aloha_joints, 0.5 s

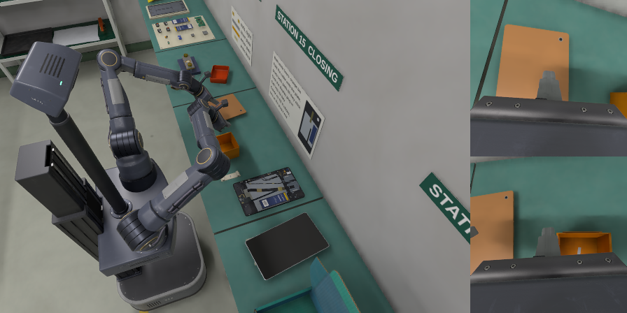R joints -23 68 52 79 83 -70 89, 507 220 914, 60 19 -78, 16 -98 -11, 0. L joints 84 33 75 109 109 -31 31, 505 407 890, 63 -1 -78, 12 -99 11, 0. Torso joints 424. Base. Camera 248 -677 1897, 19 58 -80, 95 -32 -1
[1.473, 0.577, 1.309, 1.907, 1.906, -0.538, 0.541, 0.00, -0.400, 1.183, 0.914, 1.372, 1.452, -1.215, 1.550, 0.00, 0.424, 0.000, 0.000, 0.000]

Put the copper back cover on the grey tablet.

[1.620, 0.806, 1.376, 1.675, 2.030, -0.643, 0.121, 0.00, -0.617, 1.430, 0.864, 0.960, 1.422, -1.174, 1.481, 0.00, 0.425, 0.000, 0.000, 0.000]
